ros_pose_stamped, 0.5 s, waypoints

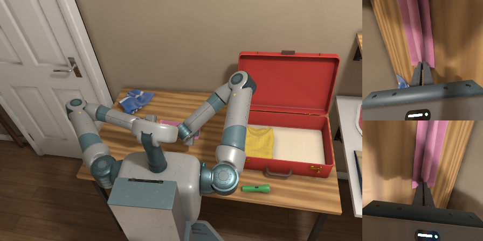R 514 -55 795, 64 -6 -76, 76 -7 65, 3. L 538 157 794, 64 -6 -76, -76 7 -64, 5. Base. Camera -574 -287 2050, 67 18 -72, 15 -98 -11
right_pose: {position: {x: 0.5139, y: -0.0552, z: 0.7948}, orientation: {x: 0.693, y: 0.633, z: 0.230, w: 0.257}}
right_gripper: {position: 0.0027}
left_pose: {position: {x: 0.5384, y: 0.1567, z: 0.7939}, orientation: {x: -0.631, y: 0.696, z: -0.255, w: 0.230}}
left_gripper: {position: 0.0052}
base: {forward: 0.0000, left: 0.0000, turn_left: 0.000}

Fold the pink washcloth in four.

right_pose: {position: {x: 0.5136, y: -0.0555, z: 0.7866}, orientation: {x: 0.691, y: 0.631, z: 0.234, w: 0.263}}
right_gripper: {position: 0.0013}
left_pose: {position: {x: 0.5385, y: 0.1567, z: 0.7917}, orientation: {x: -0.630, y: 0.695, z: -0.256, w: 0.232}}
left_gripper: {position: 0.0070}
base: {forward: -0.0002, left: -0.0004, turn_left: 0.000}
